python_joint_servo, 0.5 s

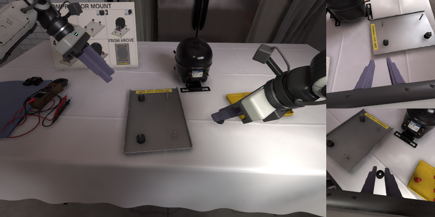R joints 120 57 -118 125 -97 48 33, 481 -145 839, 45 36 -82, 63 -78 1, 24. L joints 86 32 -61 44 -80 95 -68, 630 229 870, 7 -54 -84, -99 -13 0, 36. Torso joints 194. Base. Head 3 44. Camera 152 5 1168, 72 4 -69, 6 -100 0
right.servo_j([2.094, 0.995, -2.059, 2.183, -1.690, 0.841, 0.569])
right.gripper.move(0.024)
left.servo_j([1.508, 0.559, -1.069, 0.773, -1.404, 1.664, -1.193])
left.gripper.move(0.036)
torso.move(0.194)
base.move(0.000, 0.000, 0.000)
head.move(0.058, 0.760)

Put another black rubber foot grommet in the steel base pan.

right.servo_j([2.096, 0.781, -1.996, 2.285, -1.730, 0.810, 0.742])
right.gripper.move(0.022)
left.servo_j([1.508, 0.560, -1.069, 0.774, -1.404, 1.663, -1.192])
